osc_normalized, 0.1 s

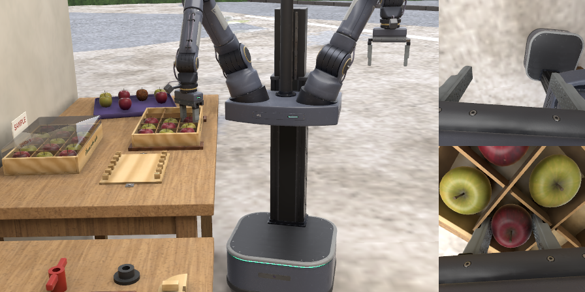R 410 -291 38, 0 0 -100, -51 -86 0, 54. L 253 400 251, 0 0 -100, 0 -100 0, 110. Base. Camera 2260 337 578, -92 -26 -31, -26 96 -3

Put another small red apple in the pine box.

[0.000, 0.000, 0.000, 0.000, 0.000, 0.000, -0.26, 0.000, 0.000, 0.000, 0.000, 0.000, 0.000, -1.00, 0.000, 0.000, 0.000]
